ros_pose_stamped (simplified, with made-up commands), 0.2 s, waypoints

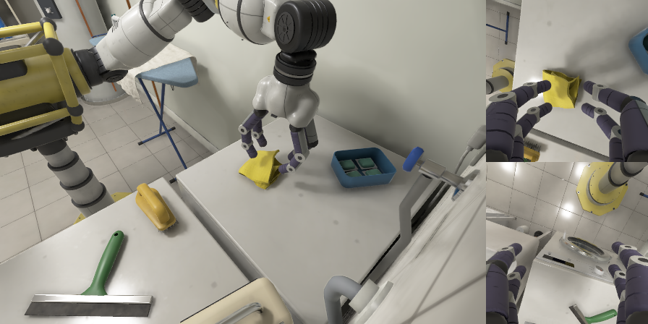R 567 -163 964, 0 0 -100, -48 88 0, 202, tips 30 -117 235, 29 116 235, -29 116 235, -29 -116 235. L 791 632 931, -12 -6 -99, 90 41 -13, 72, tips 29 49 234, 29 -49 235, -29 -49 234, -29 49 235. Camera 1188 292 1396, -62 37 -69, 54 84 -4
right_pose: {position: {x: 0.5674, y: -0.1626, z: 0.9642}, orientation: {x: -0.246, y: 0.969, z: 0.000, w: 0.000}}
right_gripper: {position: 0.2017}
right_thumb: {thumb_x: 0.0295, thumb_y: -0.1166, thumb_z: 0.2346}
right_index: {index_x: 0.0295, index_y: 0.1164, index_z: 0.2347}
right_middle: {middle_x: -0.0295, middle_y: 0.1164, middle_z: 0.2347}
right_ring: {ring_x: -0.0295, ring_y: -0.1164, ring_z: 0.2347}
left_pose: {position: {x: 0.7908, y: 0.6321, z: 0.9315}, orientation: {x: -0.540, y: -0.839, z: 0.058, w: 0.034}}
left_gripper: {position: 0.0724}
left_thumb: {thumb_x: 0.0292, thumb_y: 0.0490, thumb_z: 0.2342}
left_index: {index_x: 0.0295, index_y: -0.0490, index_z: 0.2348}
left_middle: {middle_x: -0.0295, middle_y: -0.0487, middle_z: 0.2344}
left_ring: {ring_x: -0.0295, ring_y: 0.0488, ring_z: 0.2346}

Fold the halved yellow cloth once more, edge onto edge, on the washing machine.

right_pose: {position: {x: 0.5675, y: -0.1629, z: 0.9640}, orientation: {x: -0.246, y: 0.969, z: 0.000, w: 0.000}}
right_index: {index_x: 0.0295, index_y: 0.1163, index_z: 0.2347}
right_middle: {middle_x: -0.0295, middle_y: 0.1163, middle_z: 0.2347}
left_pose: {position: {x: 0.8130, y: 0.6362, z: 0.9378}, orientation: {x: -0.563, y: -0.825, z: 0.039, w: 0.025}}
left_thumb: {thumb_x: 0.0300, thumb_y: 0.0487, thumb_z: 0.2348}
left_index: {index_x: 0.0295, index_y: -0.0489, index_z: 0.2347}
left_middle: {middle_x: -0.0295, middle_y: -0.0494, middle_z: 0.2343}
left_ring: {ring_x: -0.0295, ring_y: 0.0487, ring_z: 0.2345}
